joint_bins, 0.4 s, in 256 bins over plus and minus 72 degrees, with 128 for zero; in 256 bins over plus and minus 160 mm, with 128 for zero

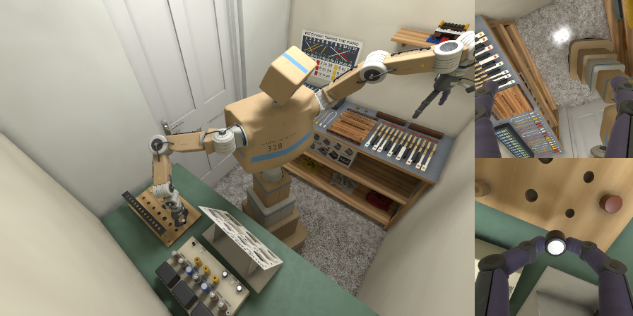R joints 94 127 -130 105 -54 -12 -68, 15 -587 88, 0 -1 -100, -68 74 -1, 18, tips 0 -15 145, 0 19 145. L joints 148 2 147 45 -45 113 -162, 388 436 647, 0 0 -100, 0 -100 0, 126, tips 0 75 146, 0 -74 147. Torso joints 628. Base. Camera 703 -521 1227, -61 26 -74, 47 88 -7

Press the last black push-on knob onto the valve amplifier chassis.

137 103 129 135 115 125 162 6 128 128 128 128 128 128 128 128 128 128 128 128 128 255 128 128 128 128 128 128 128 128 128 128
